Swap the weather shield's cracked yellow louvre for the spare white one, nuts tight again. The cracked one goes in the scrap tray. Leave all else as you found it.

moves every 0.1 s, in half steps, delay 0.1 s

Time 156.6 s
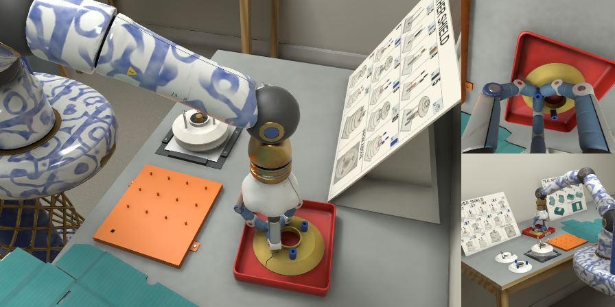C543 R511647362500600499590500456008t500488632i510506632m490506632e437550372

hold
hold
R500494500
R500484500
R500468500
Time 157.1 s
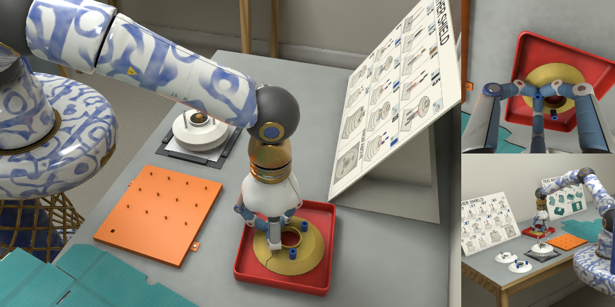C543 R511646362500600499590500456008t500488632i510506632m490506632e437550372

R499452501
R496438510501504501500
R490434524501508501500
R481434544500514500500
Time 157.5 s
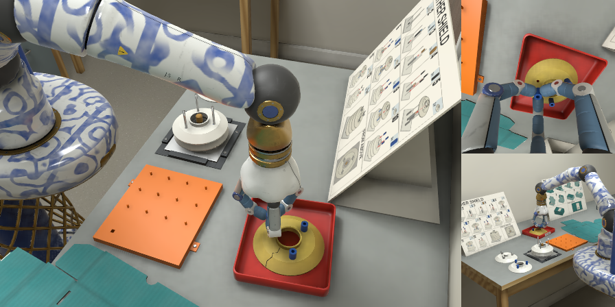C543 R510637363500600500589500455008t500488632i510506632m490506632e435545374

R470440563500520500500
R460454585500528500500
R454472602501536501500e464442549
R451486610501542501500e469448554
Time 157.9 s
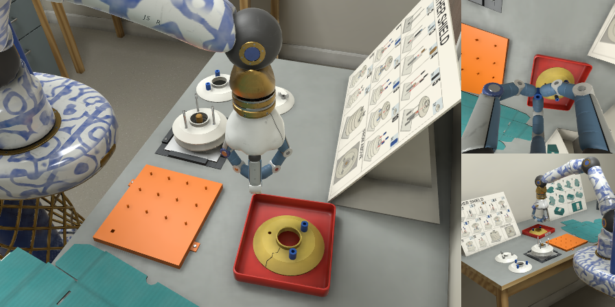C543 R505625375501600499582499442008t500488632i510506632m490506632e428532382

R451496610503546500500e473452558
R451500610503550500500e476458561
R450500611501552501500e476464561
R450500611501548501500
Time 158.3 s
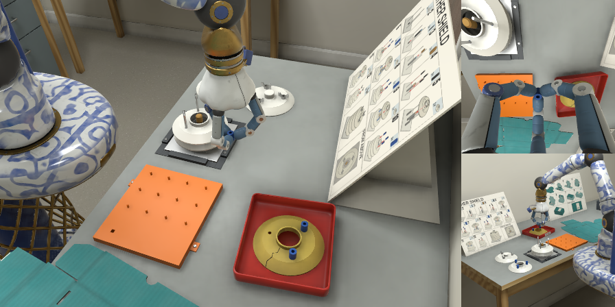C543 R494623399501600499558499419008t500488632i510506632m490506632e422522394

R451500610503544500500
R451500610503540500500
R453500606501534501500
R460500587501524501500t500503498i497498498m503497498
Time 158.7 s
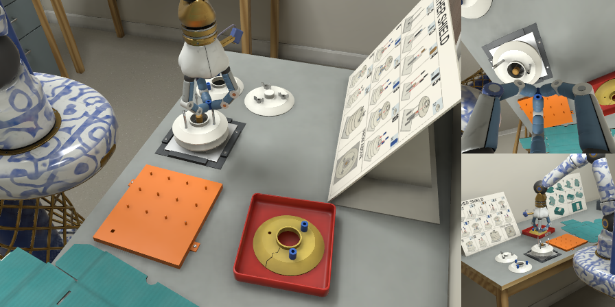C543 R483623422500600499528499404008t500488632i510506632m490506632e417516408

R471500565501514501500
R483504540503508500500
R493508521501504499500
R497506508500502500500
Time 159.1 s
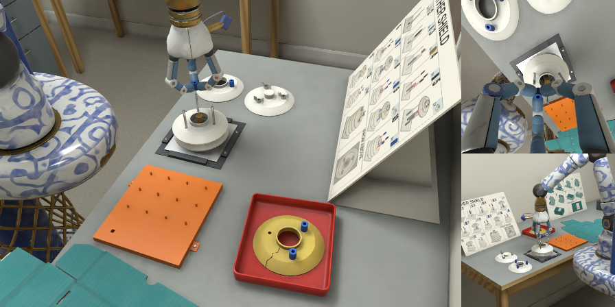C543 R477623437500600500515500401008t500488632i510506632m489505632e414514414

R499502501
R499500499501500501500
hold
hold
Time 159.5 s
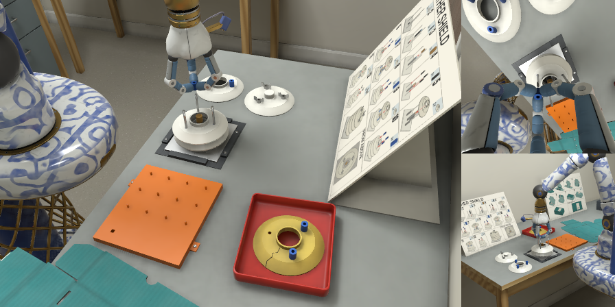C543 R476624438500600500514500401008t500488632i510506632m489505632e415514414

hold
hold
R501506501
R501514501
R501514501
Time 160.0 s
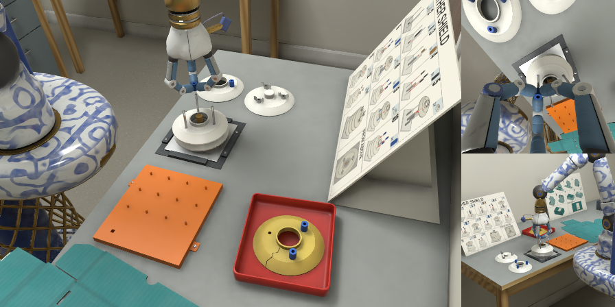C543 R476625438500600500515500401008t500488632i510506632m489505632e415514414

R500510500
R500508500
R500508500
R500506500
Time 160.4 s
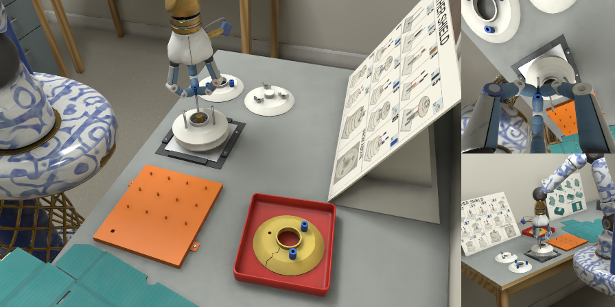C543 R476628438500600500514500401008t500488632i510506632m489505632e417515414

hold
hold
hold
R500506500
R500514500i498498498m504498497
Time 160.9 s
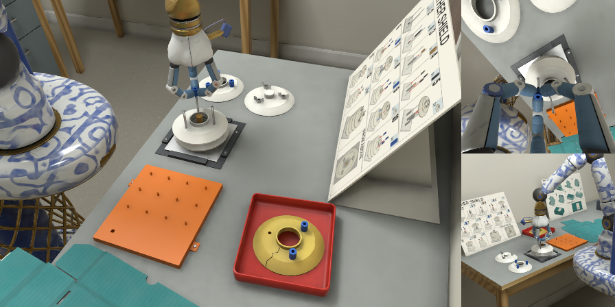C543 R476628438500600500514500401008t500488632i510506632m489505632e417515414

R500524500
R500532500
R500536500
R500534500
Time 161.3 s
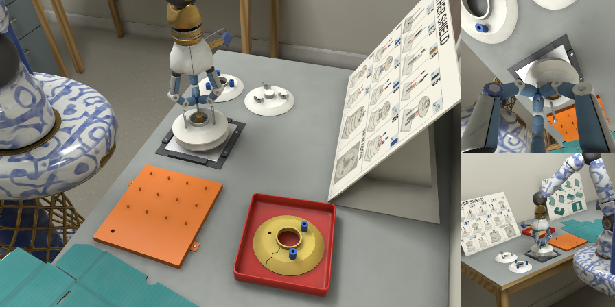C543 R476634438499600500515500401008t500488632i511506632m490506632e421516413

R500524500
R500514500t500502499i498498499m503498498
R500506500t500501500i499499500m501499500
Rt500499500i501500500m499500500
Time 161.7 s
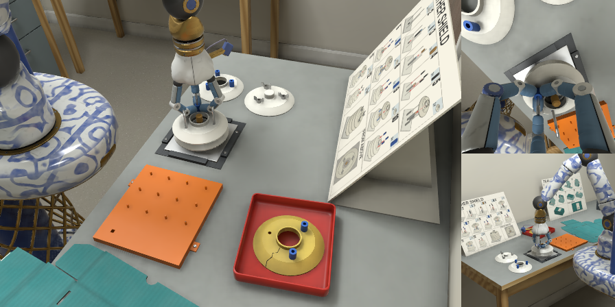C543 R476639438499600500514500401008t500488632i511506632m490506632e425518412

Rt500499500i501501500m499501500
Rt500498499i502501499m498501499
Rt500497500i502501500
Rt500497500i502501500m498501500
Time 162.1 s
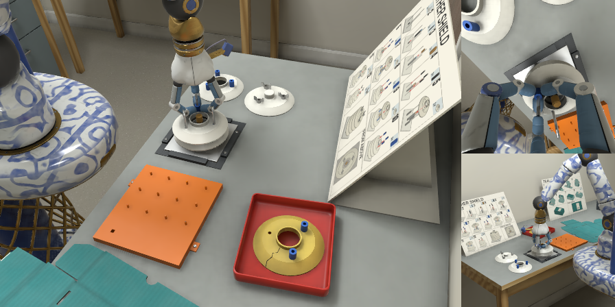C543 R476639438500600500514500401012t500486632i512507632m488507632e425518413

R500500500i502501500
Ri501501500
Rt500499500m499501500
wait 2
R500494500
R500486500
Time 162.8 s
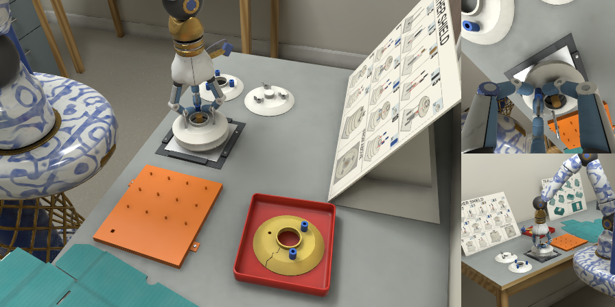C543 R476639438500600500514500401017t500483632i514508632m486508632e425519413

R500470500e482492496
R500456500
R500448500
R500446500
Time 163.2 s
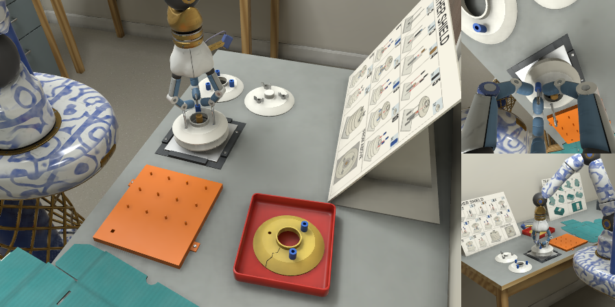C543 R477633438500600500514500401017t500483632i514508632m486508632e421517412

R500458500
R501474499
R507490490499496501500
R514496477499492501500
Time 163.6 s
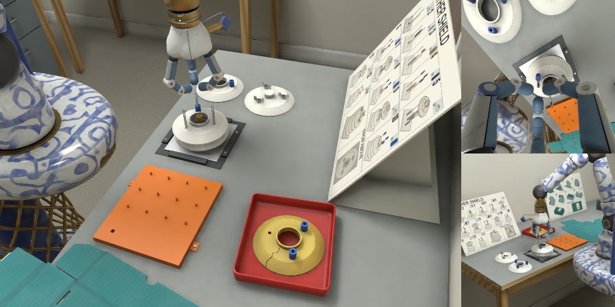C543 R477624438500600500515500401017t500483632i514508632m486508632e415514414

R527500456500486500500
R540500435500480500500
R556500414500472500500
R564500400500464500500e536530439
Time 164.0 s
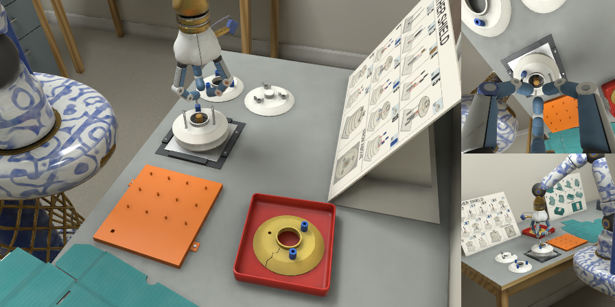C543 R482624429500600500524500403017t500483632i514508632m486508632e418516410

R568500393500458500500
R570500391499454499500
R570500391499452499500
R570502391499450499500
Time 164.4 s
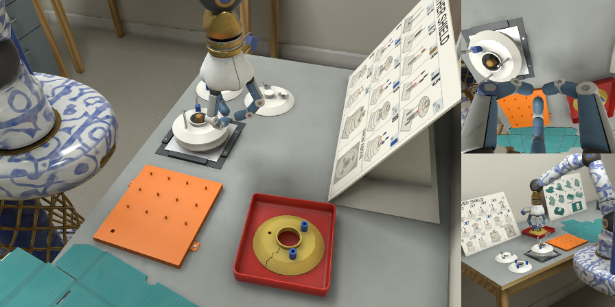C543 R497624407499600500552501415017t500483632i514508632m486508632e425523397

R570510391499452499500
R571520393499456499500e547574439
R571540393499460499500
R568560396499466499500
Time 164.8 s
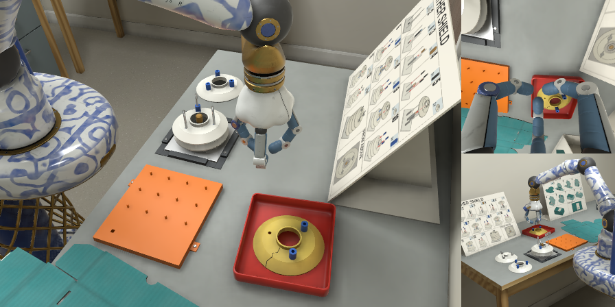C543 R512626384499600501578501438017t500483632i514508632m486508632e435537384

R556566414497476497500
R543558438497486497500
R527538462497492497500
R516520482499494499500
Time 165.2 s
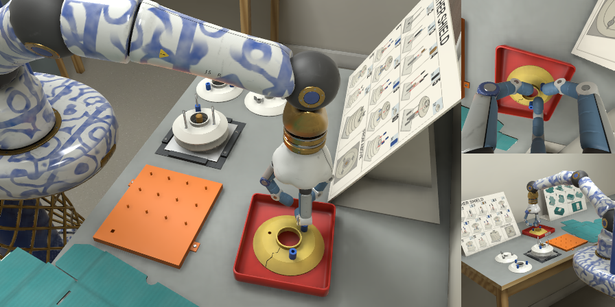C543 R523638365499600501589501454017t500483632i514508632m486508632e446556377

R507506496
hold
hold
hold
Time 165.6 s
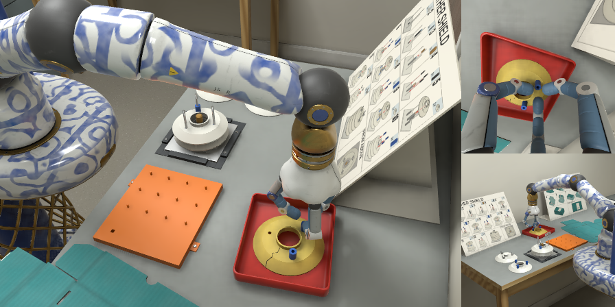C543 R525641363500600501590501456017t500483632i514508632m486508632e448559376

hold
R500504500
R500510500
R500520500
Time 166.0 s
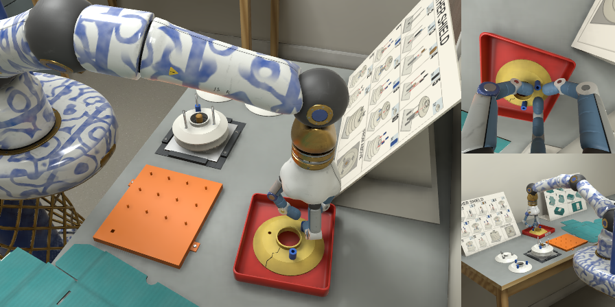C543 R525642363500600500590500456017t500483632i514508632m486508632e448559376

R500526500
R500522500
R500514500t500503501i498499501m502499501
Rt500505501i496498501m504498501
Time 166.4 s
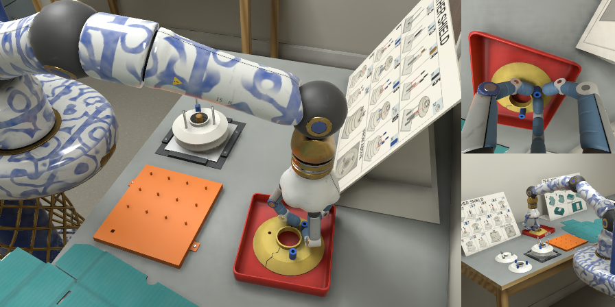C543 R526646363500600500590500456017t500483632i514508632m486508632e448561376

Rt500505500i496498500
Rt500505500i495497500m505497500
Rt500500499i497499500m501499500
Rt500501498i497498497m503498497
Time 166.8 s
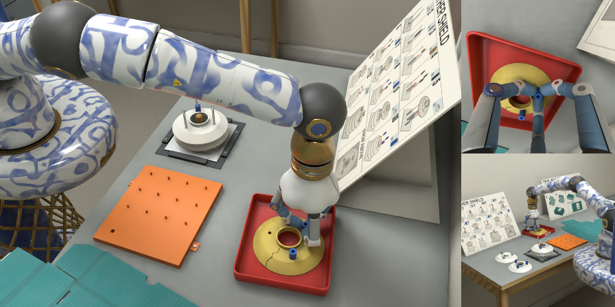C543 R526647363500600500590500456009t500488633i511506634m489507634e448562376

Rt500503497i495497495m505497495
Ri496498496
Rm504498497
hold
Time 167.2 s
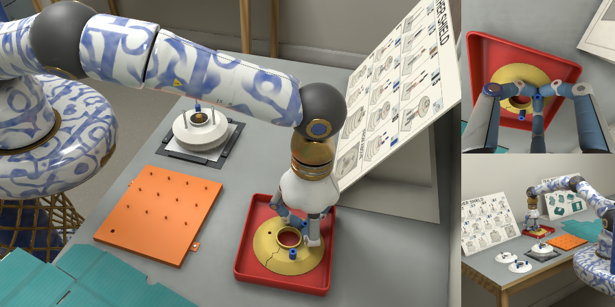C543 R526647363500600500590500456008t500488632i510505632m490506632e448562376

hold
R500494500
R500486500
R500468500
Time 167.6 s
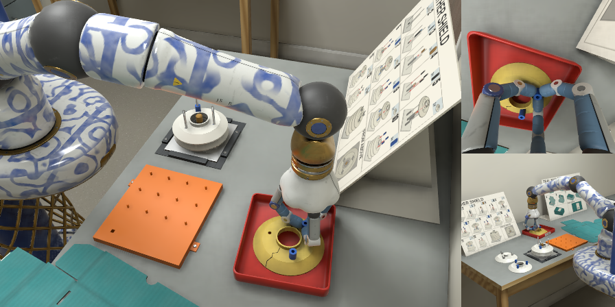C543 R526646363500600500590500456008t500488632i510505632m489506632e448561376

R497452503
R490438510500504500500
R482434521500510500500e475452506
R464434541500518500500e460434508
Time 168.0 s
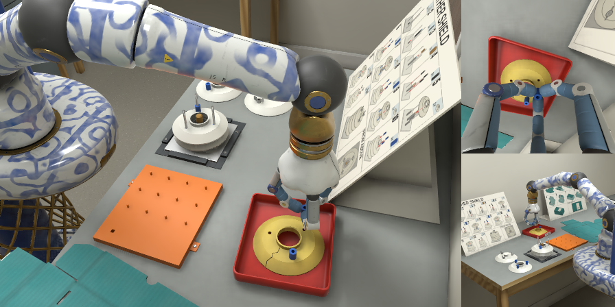C543 R524635364500600500589500454008t500488632i510505632m489506632e446556377

R446438562500526500500e448416518
R426452582500536500500e438406531
R413472597501546501500e433408544
R408488606503552503500e437416553
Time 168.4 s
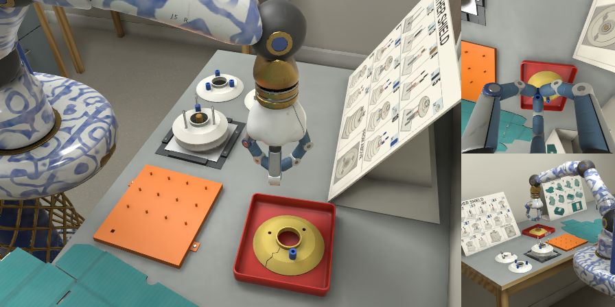C543 R512624378501600499577499436008t500488632i510505632m489506632e435539381

R406496607503554503500e439426560
R406498607503556500500e442434566
R405500606503554500500
R406500604501550501500
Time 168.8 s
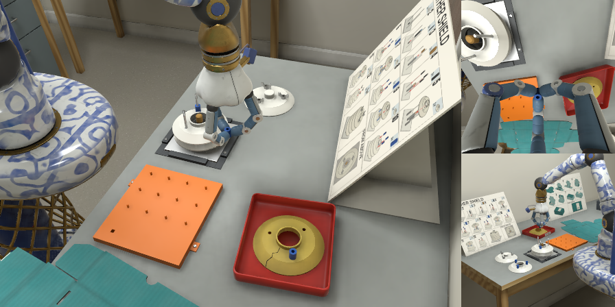C543 R492623401501600499546499411008t500488632i510505632m489506632e422522394

R412500601503544503500
R427500586504532501500
R445500563501522501500
R466504539501514501500
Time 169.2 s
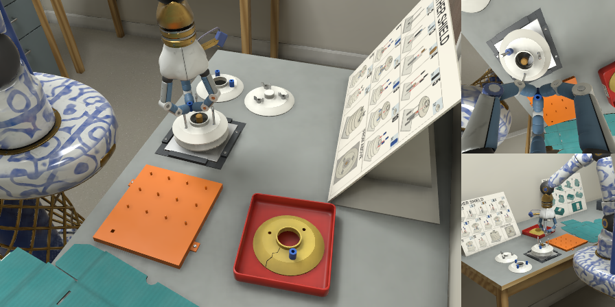C543 R474623420501600499519499402008t500488632i510505632m489506632e410513410

R483508520
R494506508501502501500
R499502504501502501500
hold
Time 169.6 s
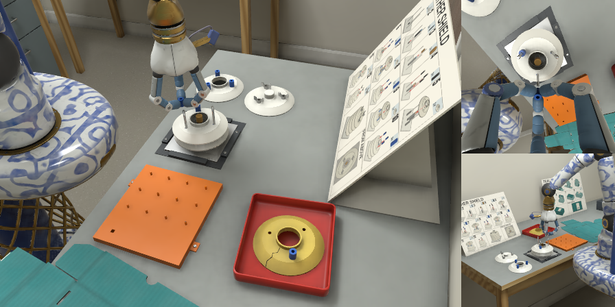C543 R471624424500600499514499401008t500488632i510505632m489506632e407511413

hold
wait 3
R501506499
R503514500i497498498m504497497
R503514500
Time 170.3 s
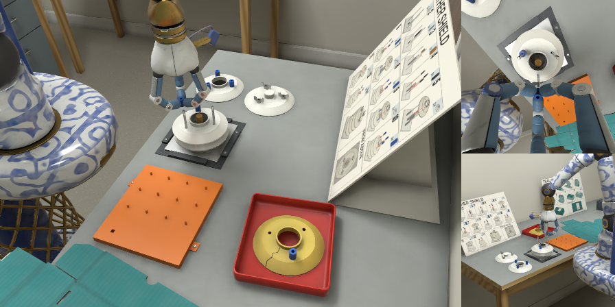C543 R471625424500600500514500401008t500488632i510505632m489506632e408512413

R501510499
R500508500
R500508500
R500506500
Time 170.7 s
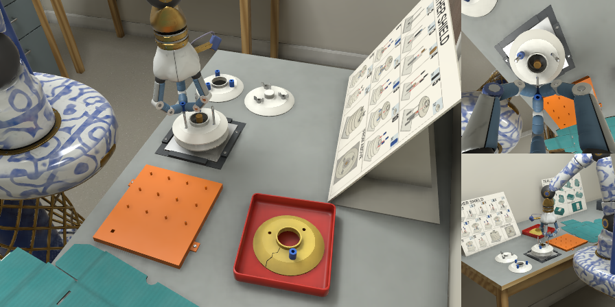C543 R471627424500600500514500401008t500488632i510505632m489506632e410512412

hold
hold
hold
R500506500
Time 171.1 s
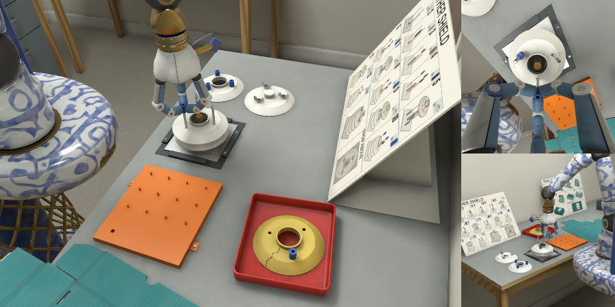C543 R471628424500600500514500401008t500488632i510505632m489506632e411513411

R500514500
R500524500
R500532500
R500536500
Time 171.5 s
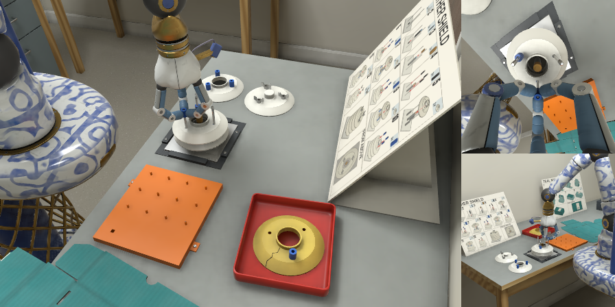C543 R471632424500600500514500401008t500488632i510505632m489506632e413514410

R500534500
R500524500
R501516501t500502499i498498499m503498499e513508490
Rt500501500i499499500m501499500
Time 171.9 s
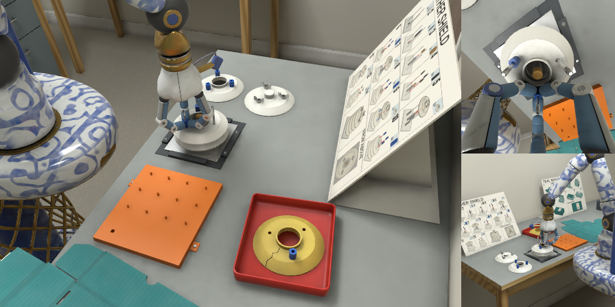C543 R471638424500600500514500401008t500488632i510505632m489506632e418516408

R500502500t500499500i501500500m500500499
Rt500498500i501501500m499501500
Ri502501499m498501499
Rt500497500i502501500
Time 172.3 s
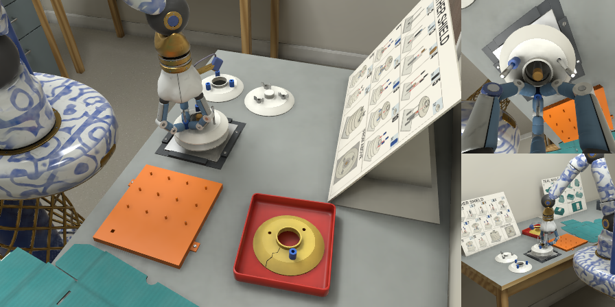C543 R471639424500600500514500401011t500487632i511506632m488507632e418516407

Rt500497500i503501500m498501500
Rt500497500i502501500
Rt500497500
hold
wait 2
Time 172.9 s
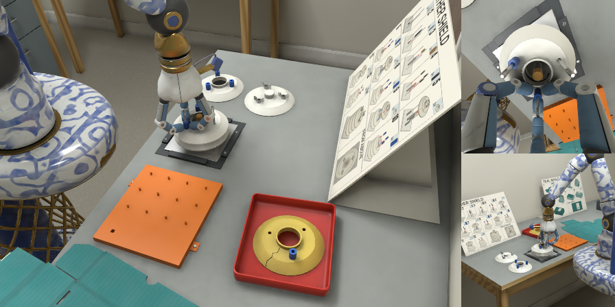C543 R471639424500600500514500401017t500483632i514507632m486508632e419516407

R500494500
R500486500t500500501
R500470500t500501500
R500456500t500501500i501501500
R500448500
